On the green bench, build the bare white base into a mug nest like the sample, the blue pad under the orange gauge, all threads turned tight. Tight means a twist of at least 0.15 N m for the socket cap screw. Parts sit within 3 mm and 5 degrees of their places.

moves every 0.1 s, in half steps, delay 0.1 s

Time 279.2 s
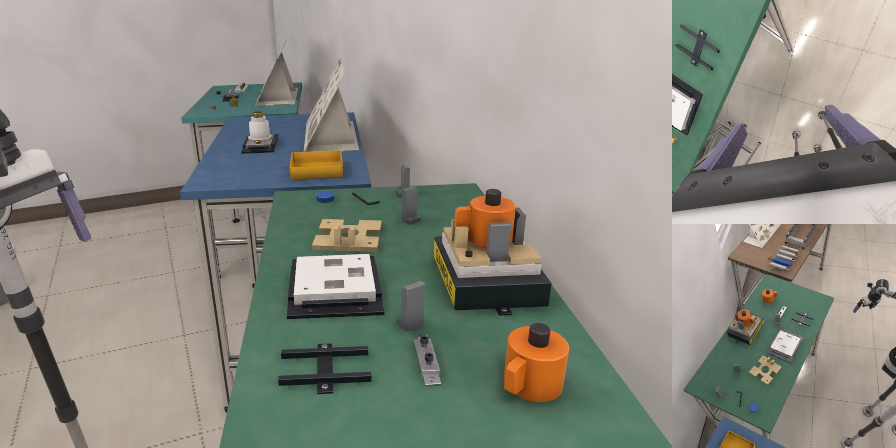C524 R403579409519598498434512426110e307554400

hold
B504502500
B514508500
B528516500
B540524500
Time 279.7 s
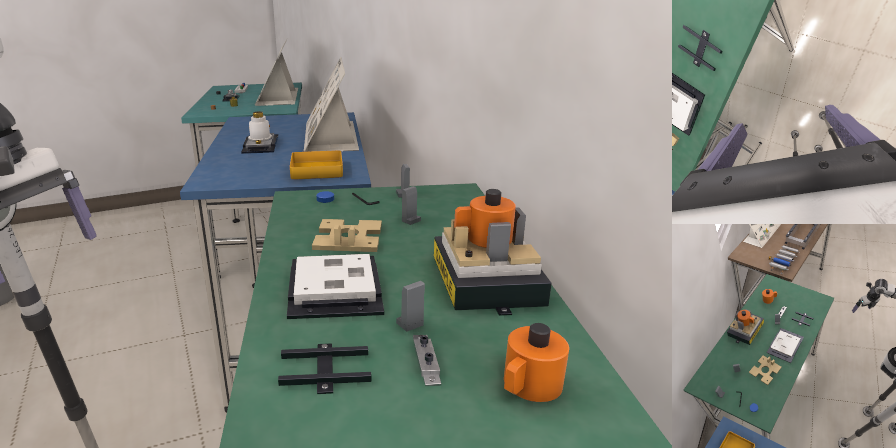C524 R406579410520598498434512426110e310554401

B547528500
B550530500
B548529500
B542525499
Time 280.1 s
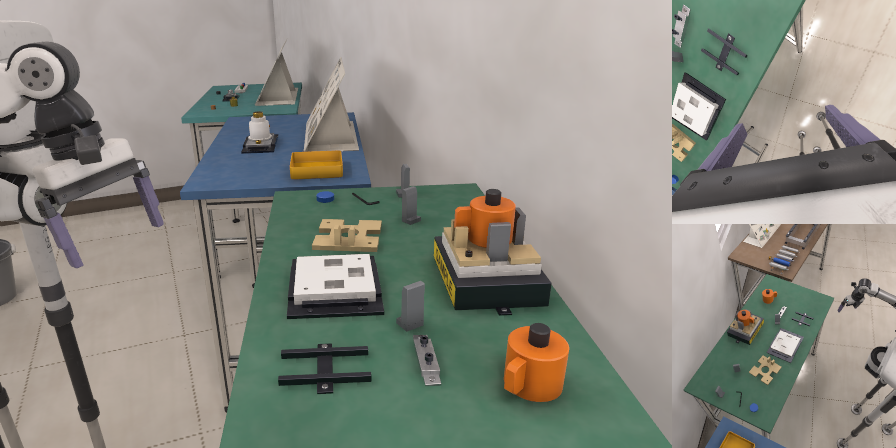C524 R425579419519598498434512426110e329554410

B532518499
B518510500
hold
hold
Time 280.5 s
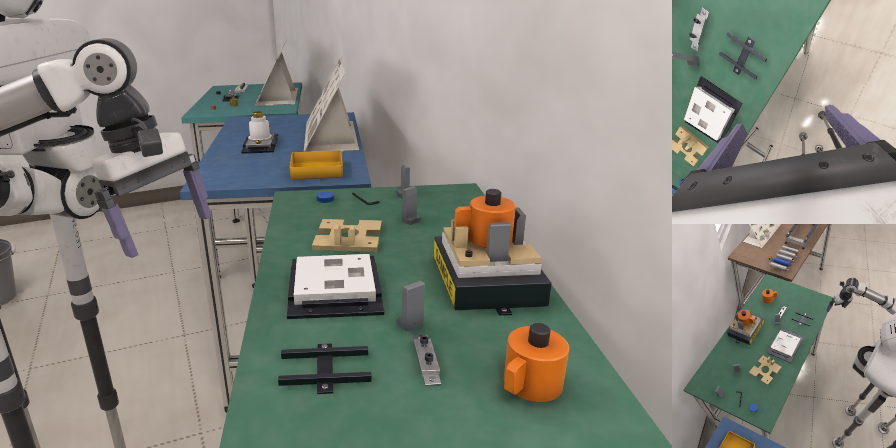C524 R441579426519598498434511426110e344554416

hold
hold
hold
hold
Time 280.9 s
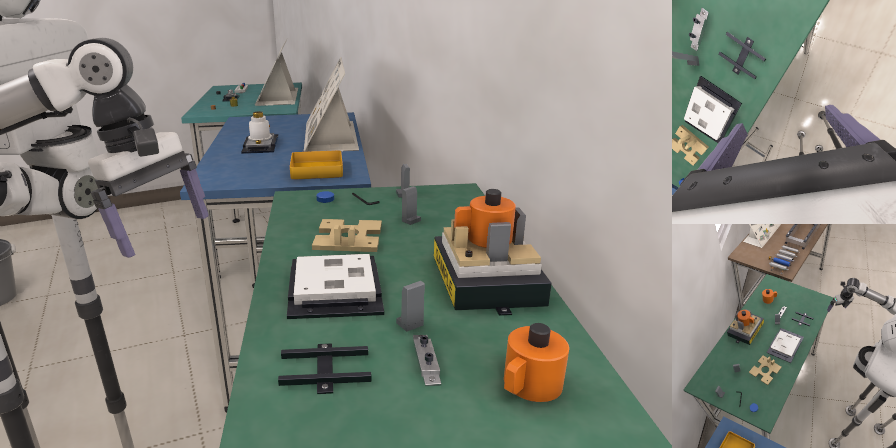C524 R440579425519598498434512426110e344554416

hold
R506498521498496499500
R512496546497490497500
R520500576494484494500
R524508594492480491494
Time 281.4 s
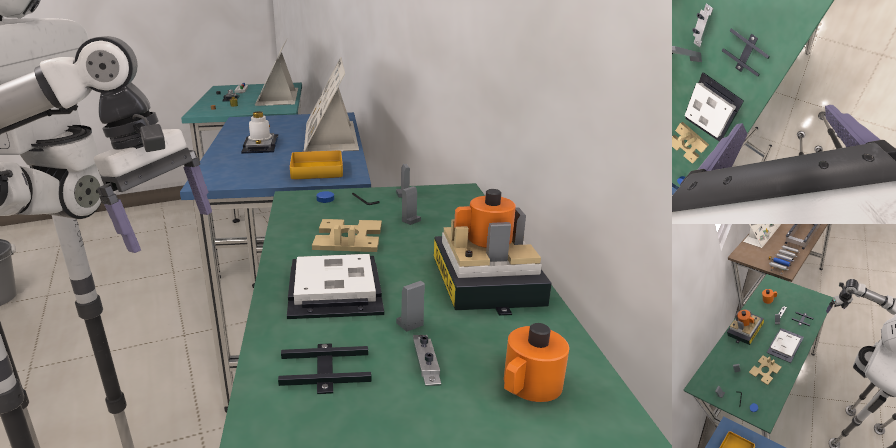C524 R441579430520598498436511424110e345553416

R526514603492480491500
R527516605492480491490
R526518607492478491500e561498488
R528518608494478492496e577508483
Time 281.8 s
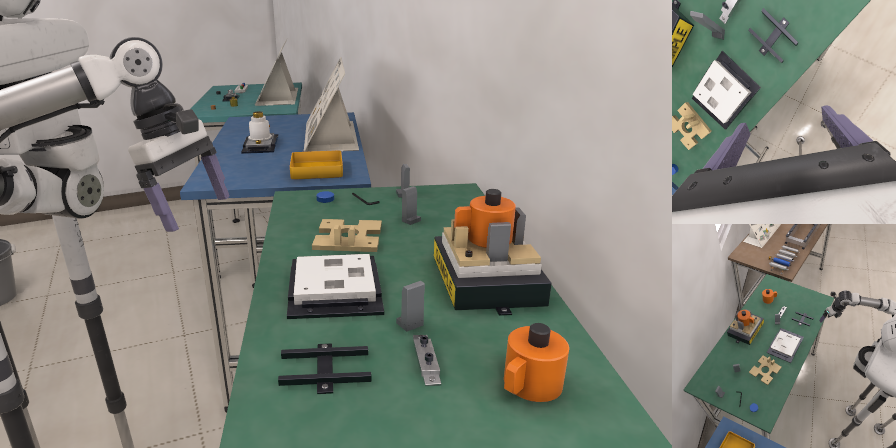C524 R446581450526596495448510415100e351550416

R529520606495478490500e581504488
R527520605495478490497e594510490
R526520607495478490500e597500500
R526522607497478491496e605500507
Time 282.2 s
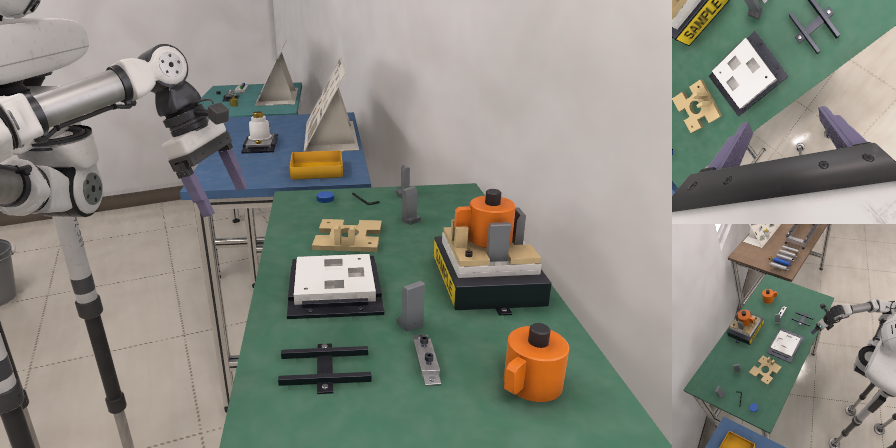C524 R452585473534594495463508407093e369551413

R526522607497478491500e620512512
R526522607497478489496e624514521
R527524605495478488500e626514532
R527522605495478488497e616500546
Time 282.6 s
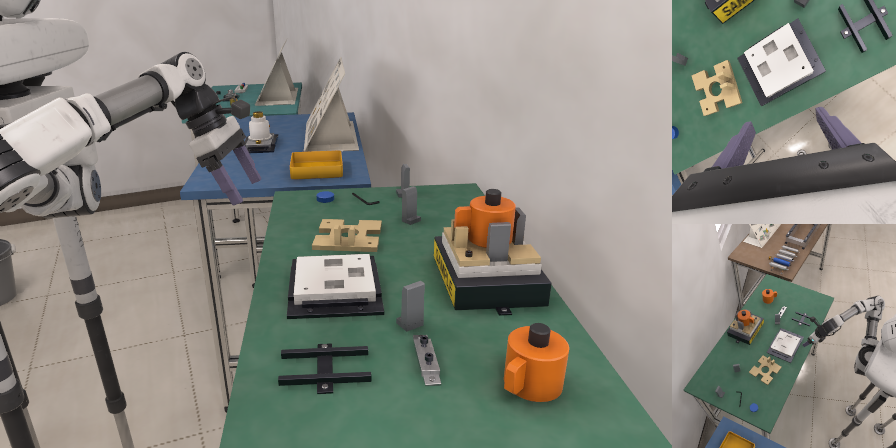C524 R457590495541591498479507403085e393552416

R526524607497478489500e613504553
R526524607497478489496e611510561
R526524607499478489500e602510569
R527526605499480489496e600522574
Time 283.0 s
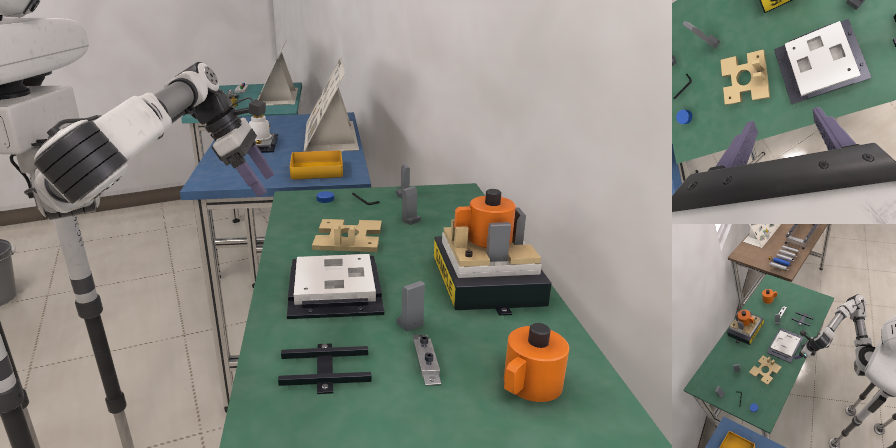C524 R463595518549587502495505400078e418553427

R525526605500480487500e591522578
R524526607500478487500e575510579
R524526607500478487500
R526526607500478487500
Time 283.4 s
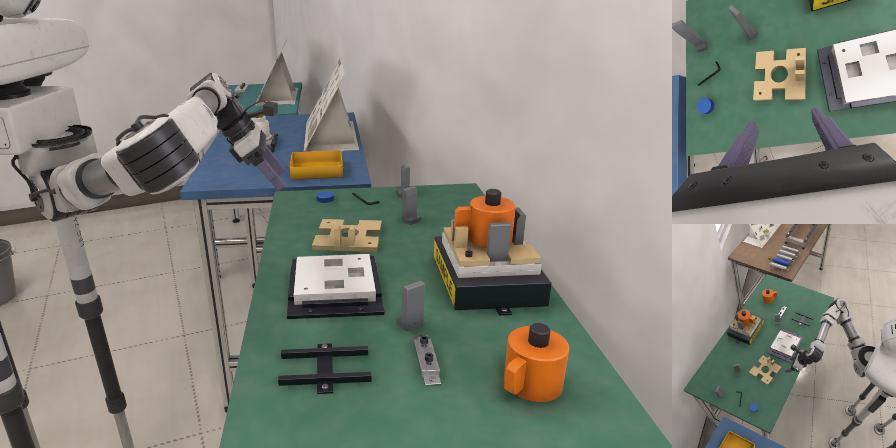C524 R468600537554584508508504400074e437556444

R527528605500478487500
R527530605502478488497
R525532605502478488497
R526532603502478488500
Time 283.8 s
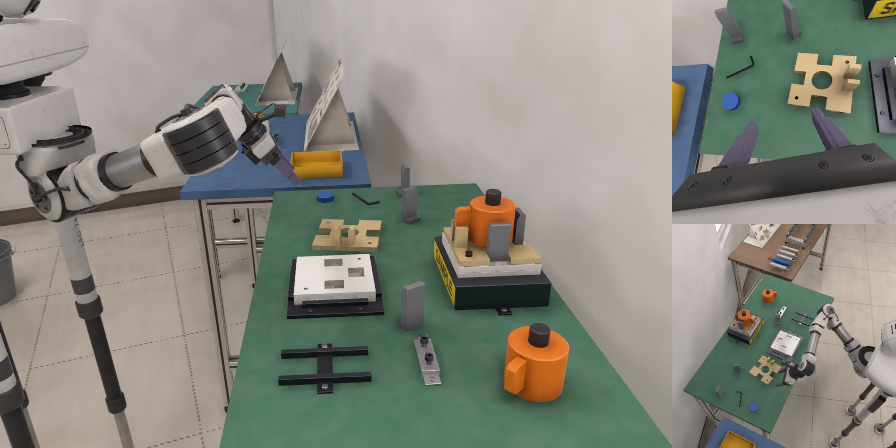C524 R473606563560578518526502404074e448556462

R526534603504478489500
R526536603504478489500
R524540596504480489500
R520542586503480490500
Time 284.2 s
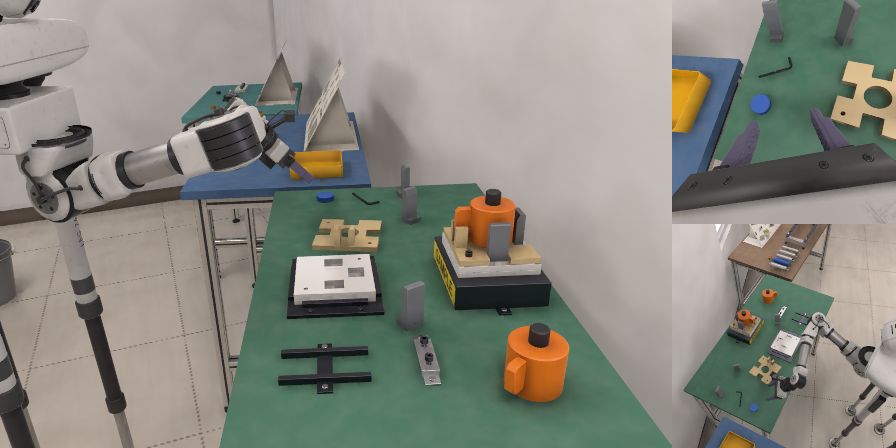C524 R478613585562573529541501409071e455561479

R516538562502484492500
R511532537502490494500
R508518515
R505506504503498499500
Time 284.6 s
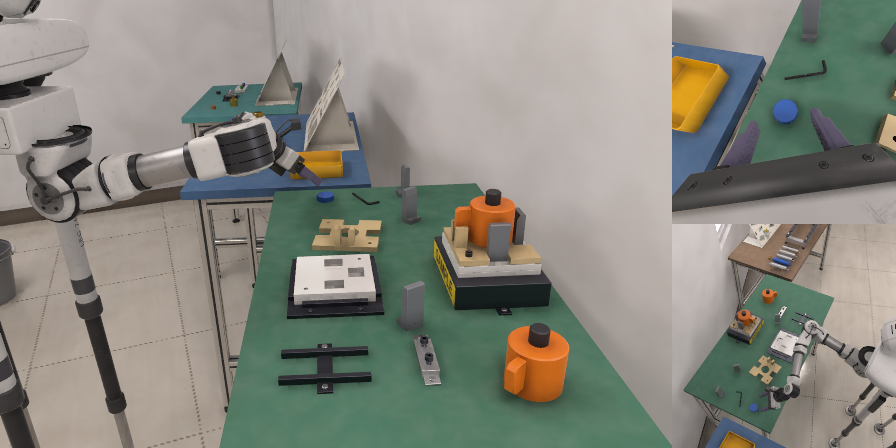C524 R481621599562569537551500414071e458568489

R503500499
hold
R501500498
hold
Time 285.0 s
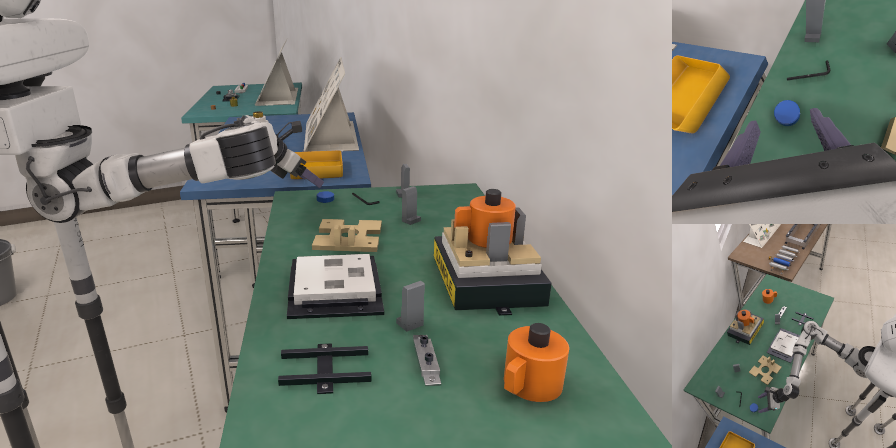C524 R482622600562568538552500415071e458569489

hold
R511516504
R522532509
R525542512
R525538514e504520520
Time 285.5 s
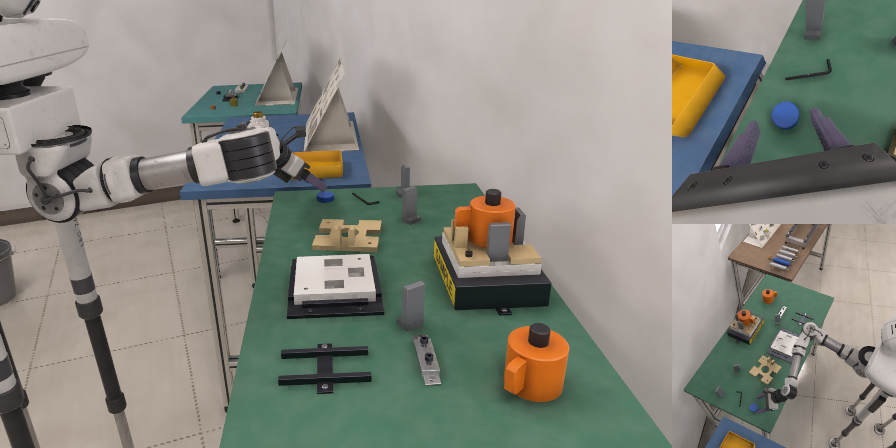C524 R485626601562568538552500415071e459571489

R519534512498500499500e503514516
R516528509e503514511
R514526509e503518511
R512520508e502512507
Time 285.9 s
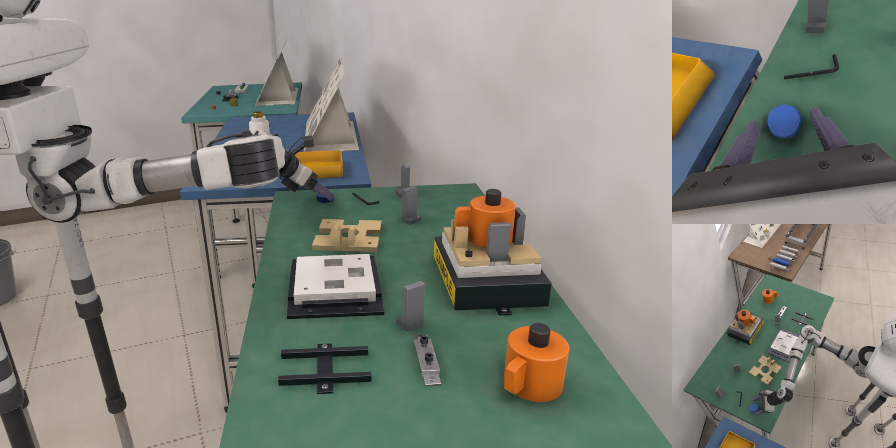C524 R489633603563568537552499415071e460575492

R507512504
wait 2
R500500500500500500460
R500500500500500500460
R500500500500500500460
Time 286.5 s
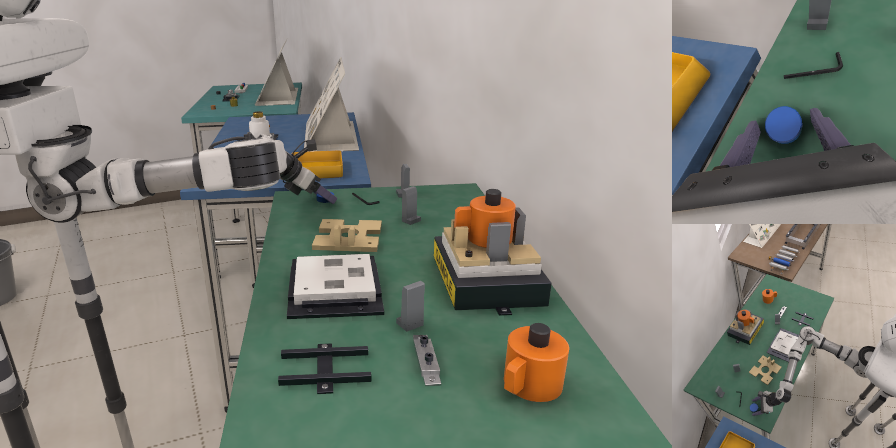C524 R490635604563568538552499415071e460577494

R500500500500500500460
R500500500500500500460
R500500500500500500490
R500500500500500500490
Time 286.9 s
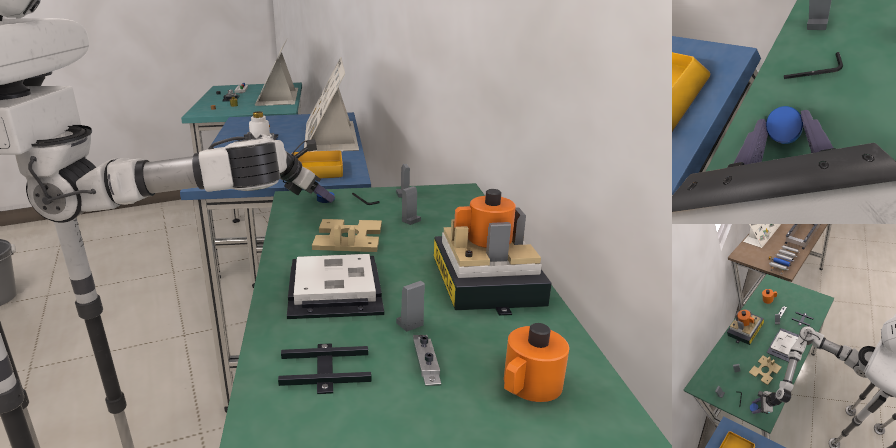C524 R490635604563568538552499415047e460577494

R500500500500500500490
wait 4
R500482494
R500462479500502500500
R502454448502504501500
R504456417502506501500
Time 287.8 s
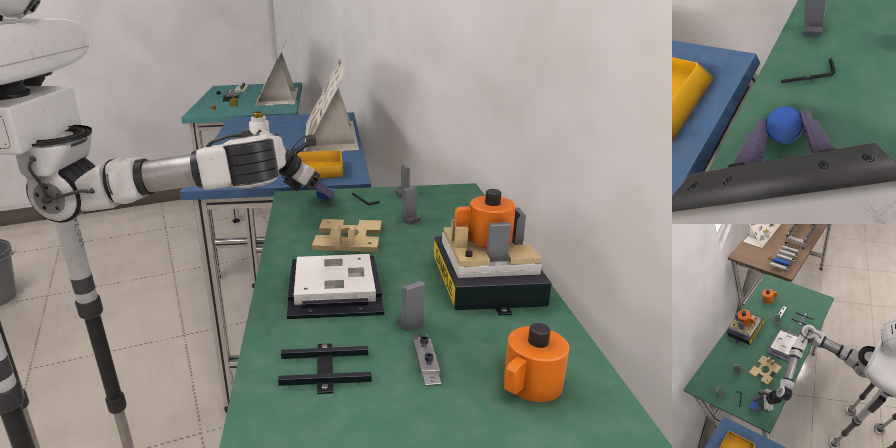C524 R490630601563568537551500414047e460575492

R506462397500506500500e478466405
R505466392500506500500e471464402
R505472392500508500500e465468400
R503474392500508500500
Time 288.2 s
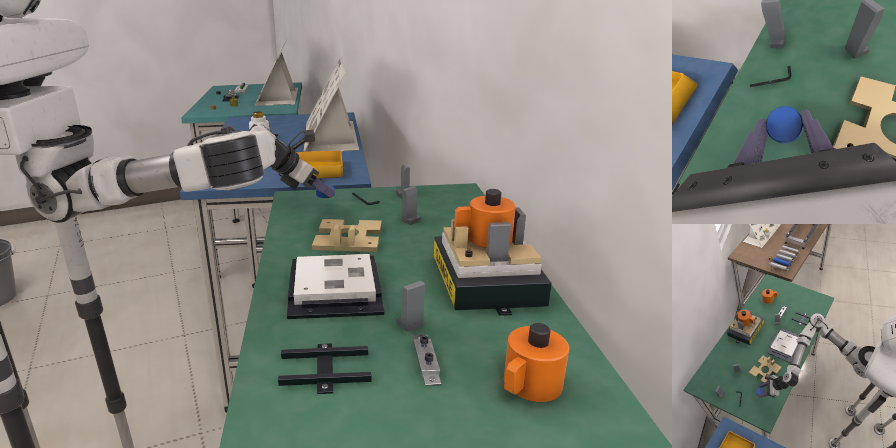C524 R491623580565568535547500412047e455568473

R504476390500508500500
R506476391500506500500
R506480391500506500500
R504482390500506500500e430482412
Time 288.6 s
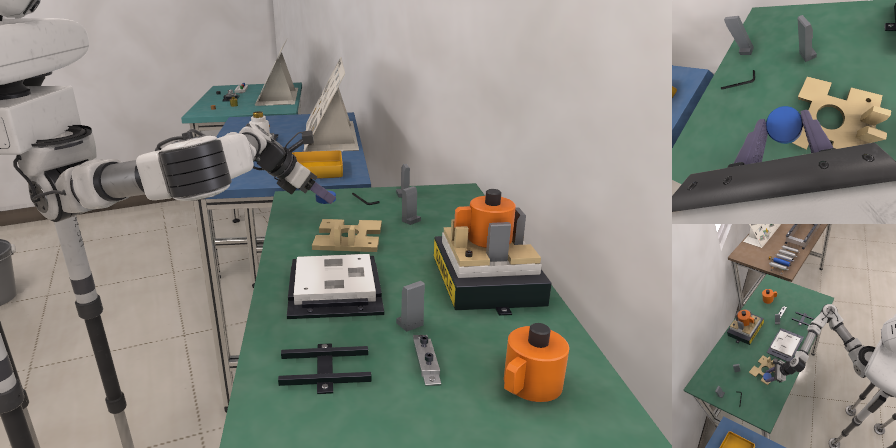C524 R492618557566568532543500410047e445564452

R504484390500508500500
R504484390500508500500
R505488388500508500500
R505490388500506500500e407494430
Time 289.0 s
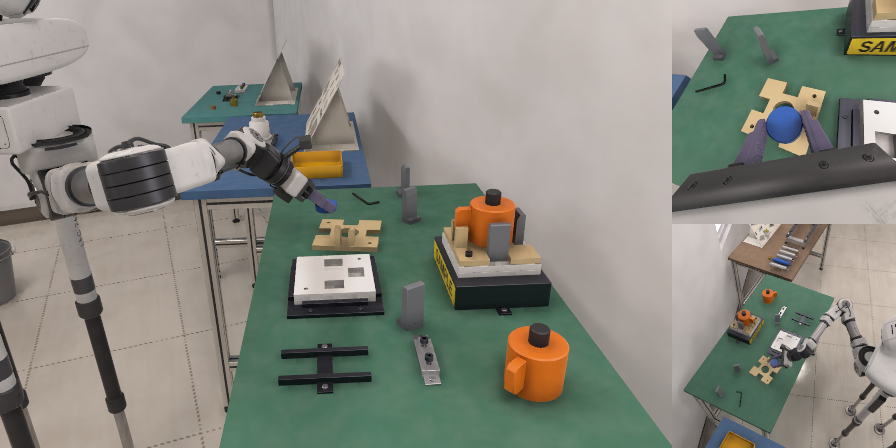C524 R493615536568568529539500408047e430562433

R505494388500506500500
R504498390498506499500
R504504390500508500500
R504510390500508500500e412506461
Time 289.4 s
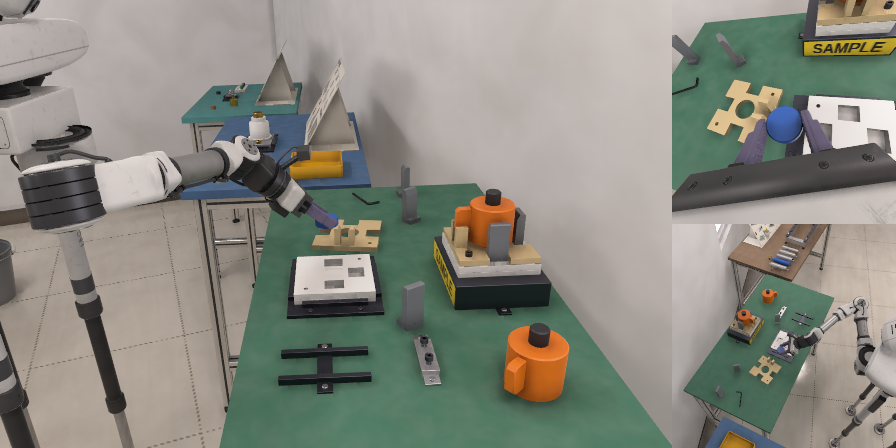C524 R494614510569568525534500406047e410562419

R504524396500508500500e422510468
R504536411498506499500
R502542442499504502500
R501538471499504502500
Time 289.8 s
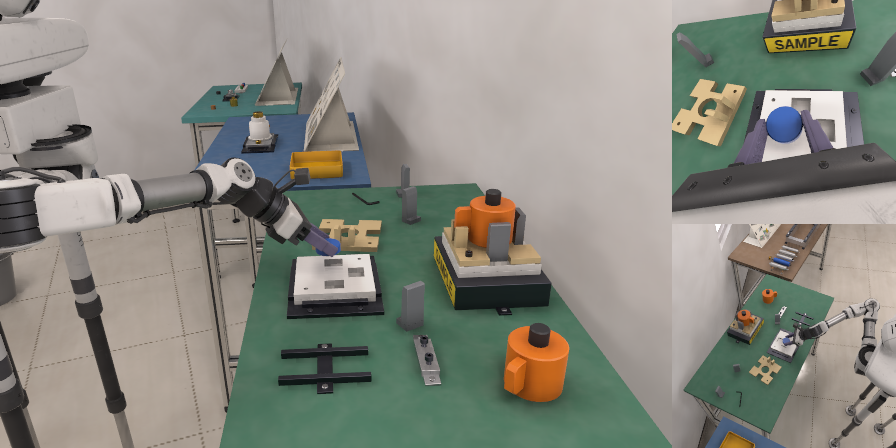C524 R494620489570568521529500404047e393565412

R501524490
hold
hold
hold
hold
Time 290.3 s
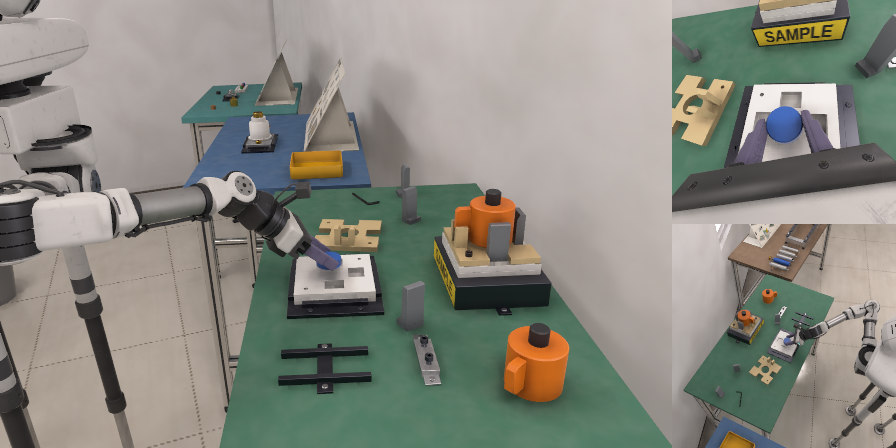C524 R495624487570569520528500404047e392568411

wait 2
R504508499
R509516499
R511518499
R509516499
R504514499
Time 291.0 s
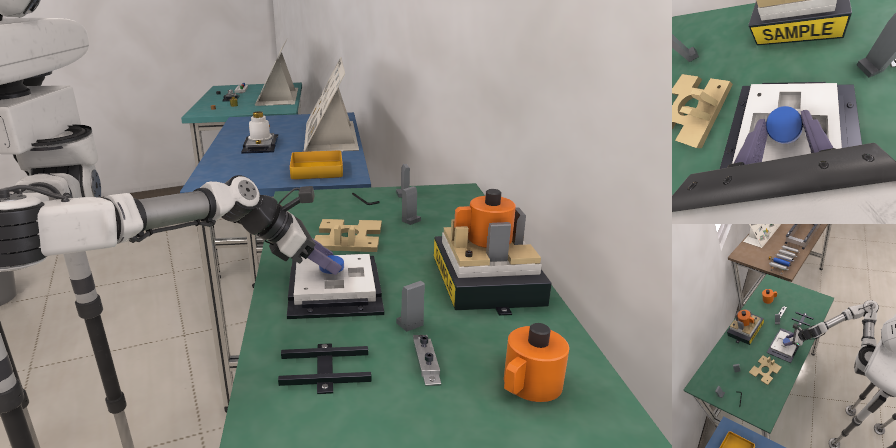C524 R496626487570569520528500404047e393570411

R500510500
R500506500
hold
hold
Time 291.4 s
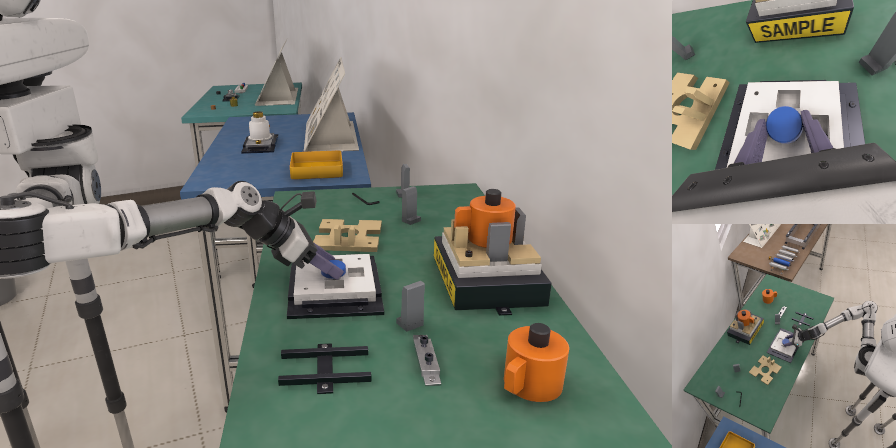C524 R497628487570569520528500404047e394573410

hold
R500500500500500500513
hold
hold
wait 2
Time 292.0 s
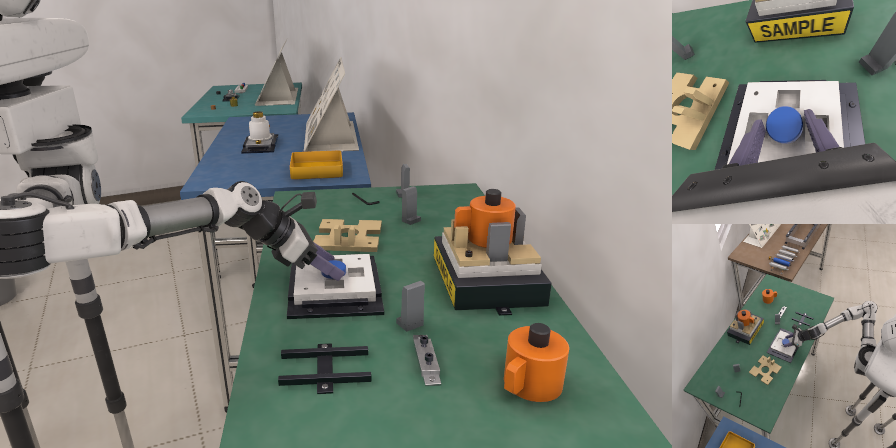C524 R497628487570569520528500404060e394573410

hold
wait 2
R492482498
R487464502e483464501
R495458528e513468511
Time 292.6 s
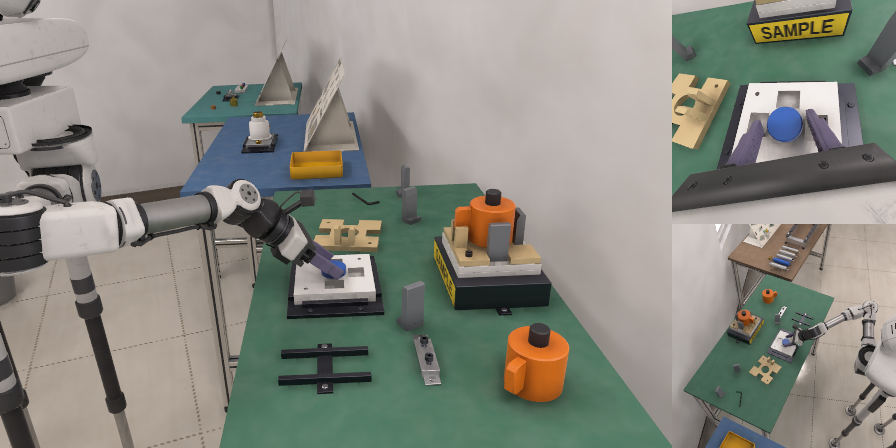C524 R496626487570569520528500404060e393572410

R511466563501502498500e553480519
R528476589501504498500
R533482599
R536484602500504500500e612500557
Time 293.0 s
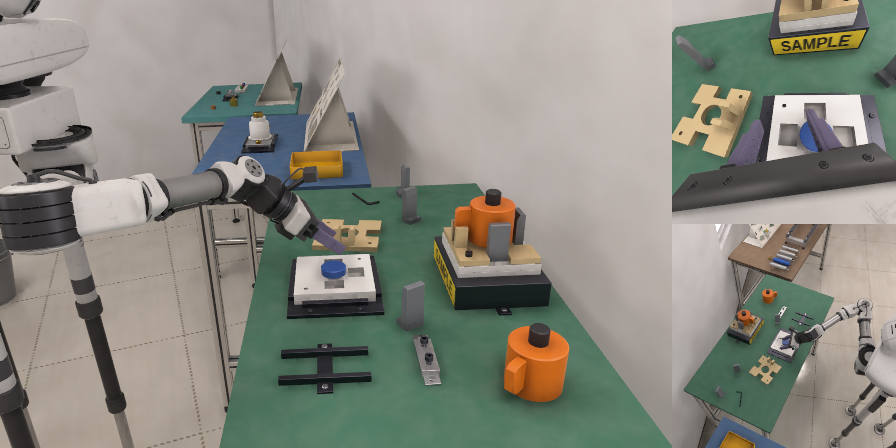C524 R499620501571568519526500403060e403567415

R536488602501506498500e607492566
R538490603
R539492601501504498500
R539492601501504498500
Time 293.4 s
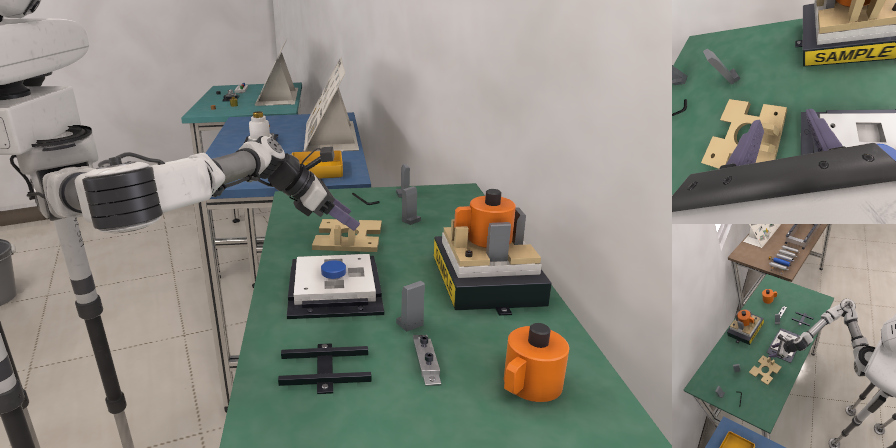C524 R507617522572567517523500403060e425566428

R536492602501504498500e580496591
R538492603501504498500
R538492603501506498500
R539494601
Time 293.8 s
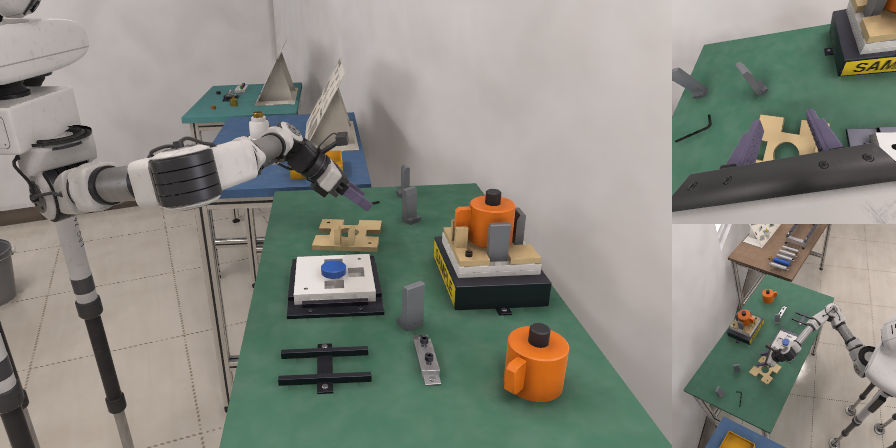C524 R515615544573566515520500402060e443566447

R539494601500504500500
R539494601499504497500e543498608
R538494603499504497500
R538494603501504498500
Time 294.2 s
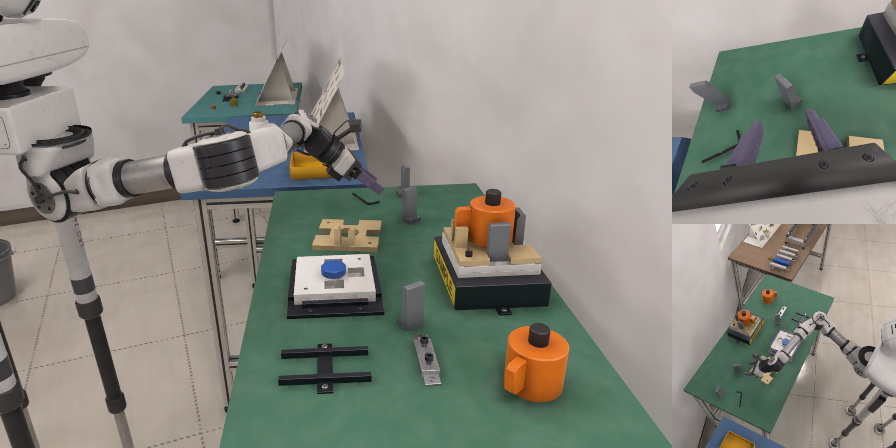C524 R522614563574566513517500401060e454567469

R539496601501504498500
R539496601501504498500
R539496601499504497500
R540496597499504497500
